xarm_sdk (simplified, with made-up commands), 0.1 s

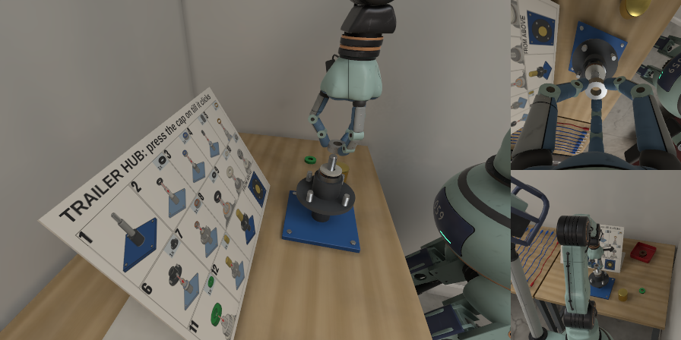R 343 52 205, 1 -1 -100, -98 18 -1, 27, tips 0 -20 146, 18 12 146, -19 13 146. Base. Camera 412 484 418, 17 -81 -56, -98 -21 1
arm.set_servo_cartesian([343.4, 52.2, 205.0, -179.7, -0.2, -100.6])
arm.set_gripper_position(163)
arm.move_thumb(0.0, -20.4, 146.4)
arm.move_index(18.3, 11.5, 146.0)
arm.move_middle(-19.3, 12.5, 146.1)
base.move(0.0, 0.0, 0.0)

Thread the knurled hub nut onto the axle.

arm.set_servo_cartesian([345.6, 52.1, 197.0, -179.6, -0.3, -100.6])
arm.set_gripper_position(74)
arm.move_thumb(0.0, -12.0, 143.4)
arm.move_index(9.0, 5.2, 141.7)
arm.move_middle(-10.0, 6.2, 141.9)
base.move(-0.1, -0.1, 0.0)
